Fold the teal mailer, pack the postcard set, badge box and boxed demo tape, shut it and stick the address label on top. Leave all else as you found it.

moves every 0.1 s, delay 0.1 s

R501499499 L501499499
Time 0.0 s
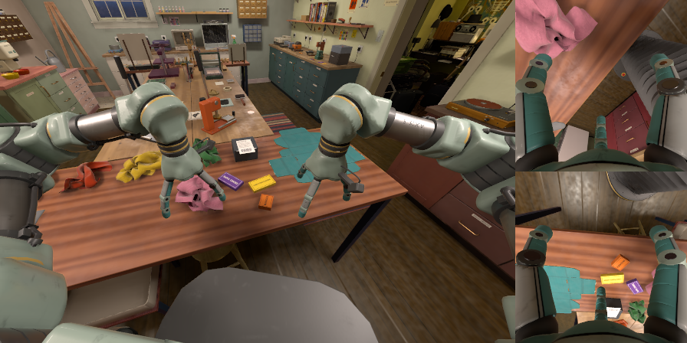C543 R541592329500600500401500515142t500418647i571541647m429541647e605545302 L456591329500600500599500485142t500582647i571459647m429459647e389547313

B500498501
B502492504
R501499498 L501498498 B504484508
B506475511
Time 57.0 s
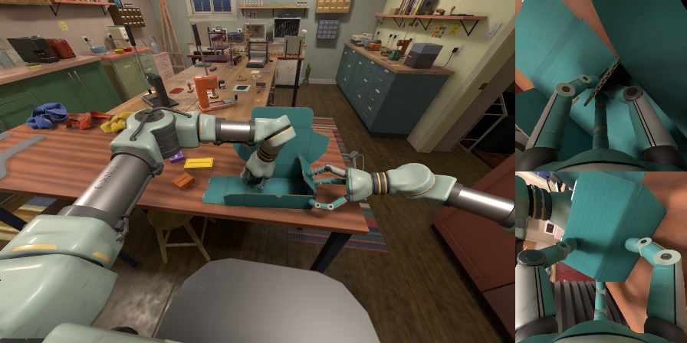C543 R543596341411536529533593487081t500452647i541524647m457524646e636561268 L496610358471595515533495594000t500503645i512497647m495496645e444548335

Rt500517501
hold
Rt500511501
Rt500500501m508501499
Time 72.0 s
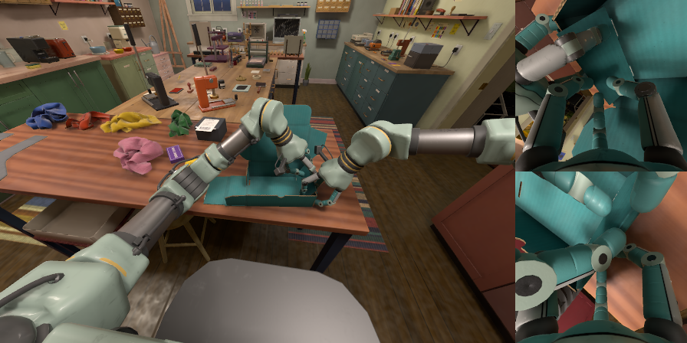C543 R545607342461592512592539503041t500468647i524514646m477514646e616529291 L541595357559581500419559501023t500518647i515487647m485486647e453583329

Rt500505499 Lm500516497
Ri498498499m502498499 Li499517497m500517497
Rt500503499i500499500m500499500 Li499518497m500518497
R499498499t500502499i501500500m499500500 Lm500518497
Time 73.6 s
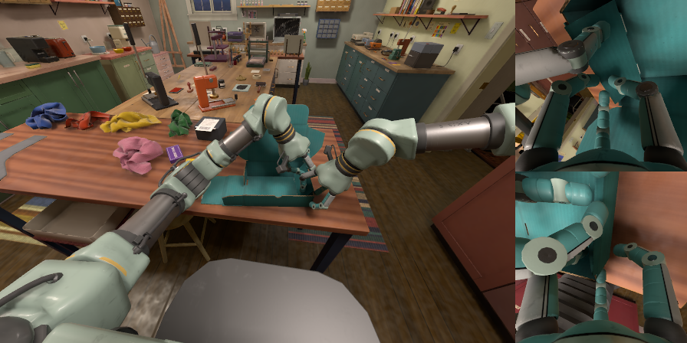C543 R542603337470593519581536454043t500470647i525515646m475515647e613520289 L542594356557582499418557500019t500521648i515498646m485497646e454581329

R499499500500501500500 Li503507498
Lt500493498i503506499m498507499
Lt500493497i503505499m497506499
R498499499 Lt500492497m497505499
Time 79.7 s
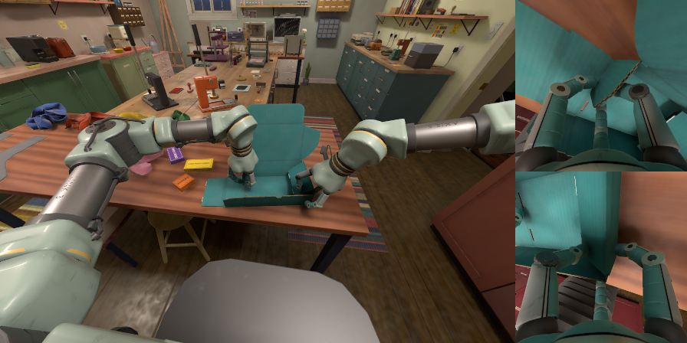C543 R540604338470593520580536453043t500471647i526515647m475514646e611520291 L490609359502599515540485591012t500511647i514492647m487493647e421553330

Ri499498499 L506498499500488498500t500495500i499500500m505503500
L504499499500491499500t500496499m505503499
L502499499500495499500m505503500
Lt500492496i490506495m508505495
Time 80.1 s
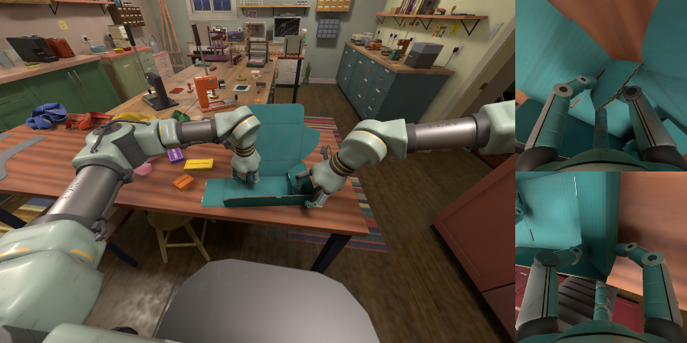C543 R539604338470593520580536453043t500471647i526515647m475514646e611520291 L492609359502599515524485596004t500506648i513492647m492495647e423554331

L500500499500499500500t500482489i478513486m519512485
L500502498t500474482i469518476m529517474
L500505497t500473480i470518474m529518472
L500508497m528518474
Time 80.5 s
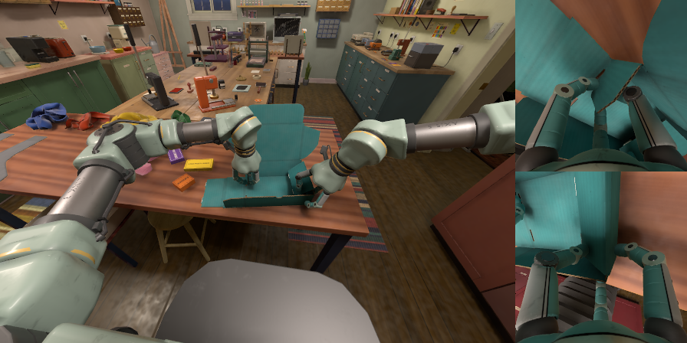C543 R539604338470593520580536453043t500471647i526515646m475514646e611520291 L492610359502599515523485596000t500504647i510494646m495495646e424554331

Rt500501499 L499511497t500475482i471517475
Ri498498500 L499511498t500475482
L499510498
hold
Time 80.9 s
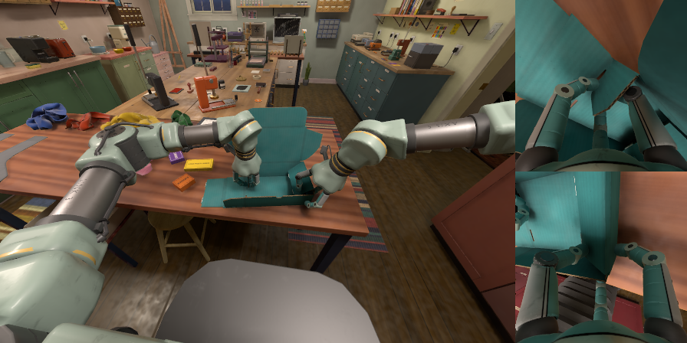C543 R539604339470593520580536453043t500470646i526515647m475514646e611521291 L492612359502599516522484596000t500504646i509494645m495495645e423556331

Li471517476
Rt500502500
hold
hold
R500499502499500499500 L499510499
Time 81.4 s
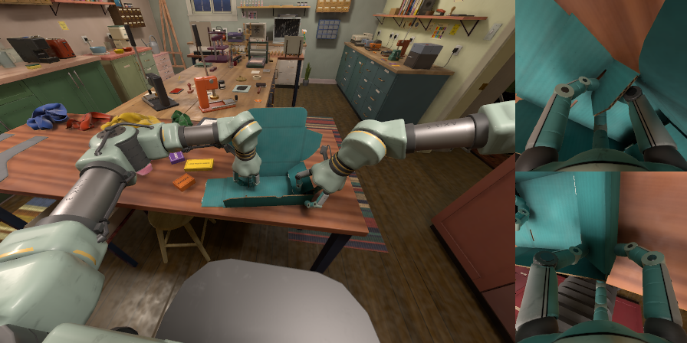C543 R540604339470593520580536453043t500470646i526515647m475514646e611521292 L493612359502599517522483596000t500504646i509495645m496496645e423556331

R502498504 L499511499
R502497507498499498500i498498499 L499512499
R502497509497498498500
R499497508497498498500i500500499
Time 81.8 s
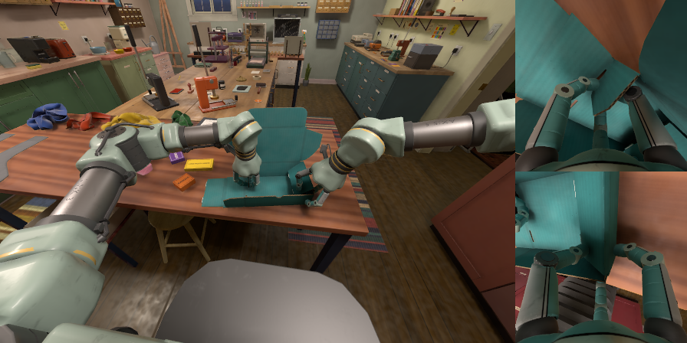C543 R540604340471594519581535453042t500471647i525514647m475514646e610521292 L493612359502599517522483596000t500504646i509495645m496496645e424556332

R497498507498498498500i501501500
R496498504499498499500
hold
Rt500499500m503497499
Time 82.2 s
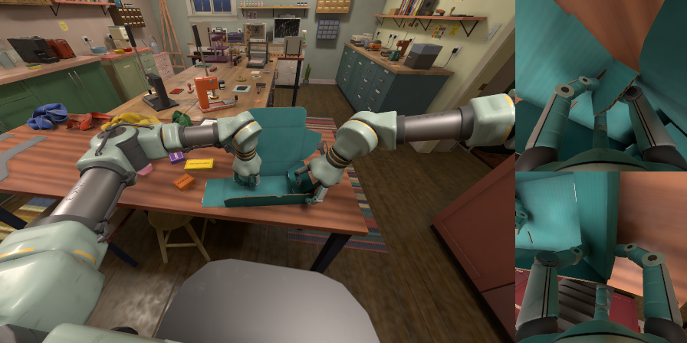C543 R540603342473595515583531454044t500472646i525515646m472517647e607520295 L493612360502599517522483596000t500504646i509495645m496496645e424556332

Rm503496499
Ri501499501m504495499
hold
Ri501498500m508494499
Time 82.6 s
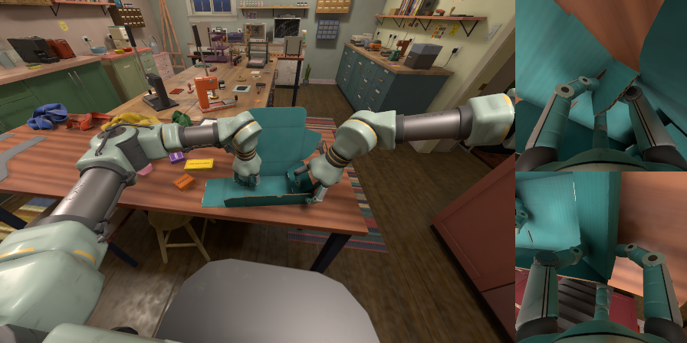C543 R540603342473595514583531454045t500471646i525516647m473517647e607520295 L493612360502599517522483596000t500504646i509495645m496496645e424556332

Ri499498500m509492499
hold
Ri498498499
Ri498497499m504495499
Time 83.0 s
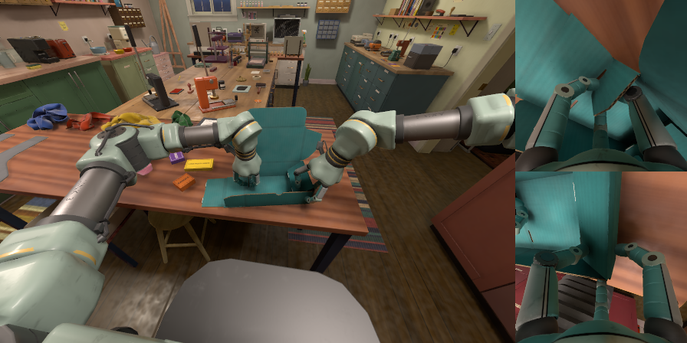C543 R540603342473595514583531454042t500471646i526515647m477514648e607520295 L493612360502599517522483596000t500504646i509495645m496496645e424556332

R498499502
hold
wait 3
Rt500511500
Rt500509503
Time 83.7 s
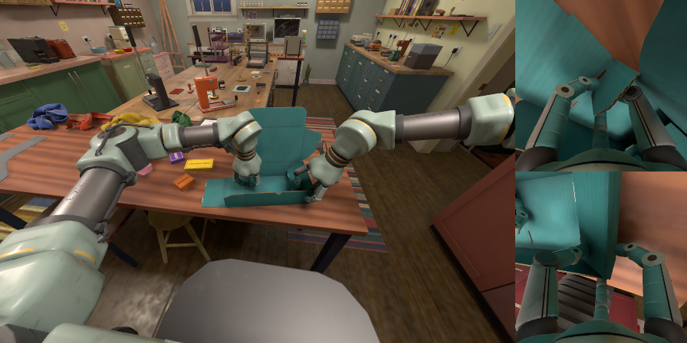C543 R540603342473595514583531454041t500471646i526515647m478514648e607521295 L493612360502599517522483596000t500504646i509495645m496496645e424556332

Rt500507503
Rt500501502i498497499m504495499
hold
Rt500499500m505496498
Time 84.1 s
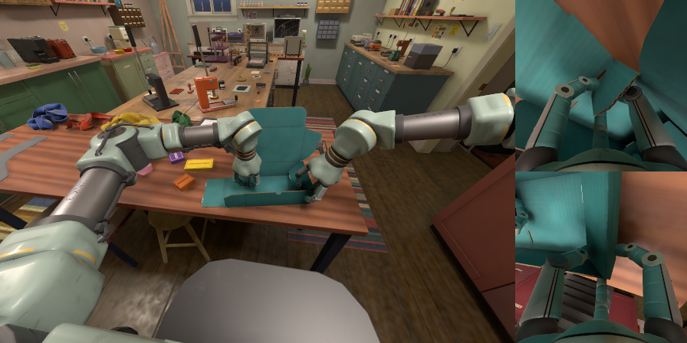C543 R539603343473595514583531454036t500477650i526515647m478514648e607520295 L493612360502599517522483596000t500504646i509495645m496496645e424556332

Rm504497498
hold
hold
R498500501498500495500
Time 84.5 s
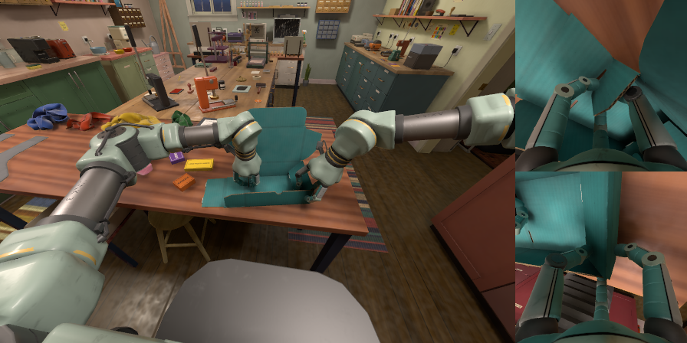C543 R539603343473595514583531454036t500476650i525515647m479514648e607521295 L493612360502599517522483596000t500504646i509495645m496496645e424556332

R497501502495500490500
R496502502493500486500
R496503502492499485500
R496504502492499485500
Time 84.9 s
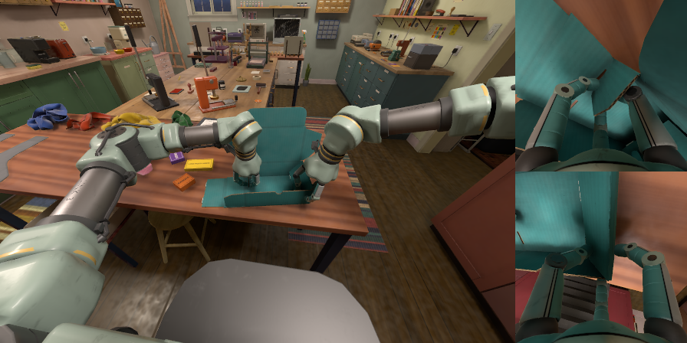C543 R539604343484598508586518452036t500476650i525515647m479513647e601518298 L493612360502599517522483596000t500504646i509495645m496496645e424556332

R496505502491500486500
R496506502492500487500
R497506502493500488500
R498505501495500491500
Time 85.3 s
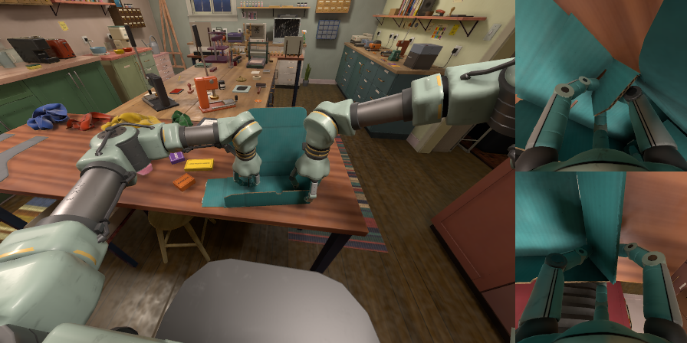C543 R539605343501600497588497452036t500476650i526515646m479513647e588515304 L493612360502599517522483596000t500504646i509495645m496496645e424556332

R498503501497500494500
hold
hold
hold
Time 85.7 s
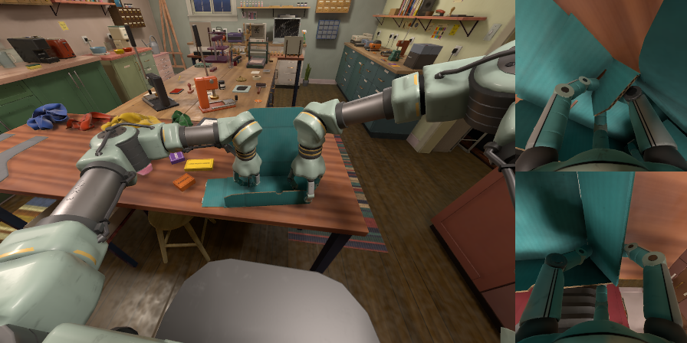C543 R539606343509599493587489452036t500476650i526516647m479513647e581515306 L493612360502599517522483596000t500504646i509495645m496496645e424556332

R500501500
R500502499
R501503498
hold
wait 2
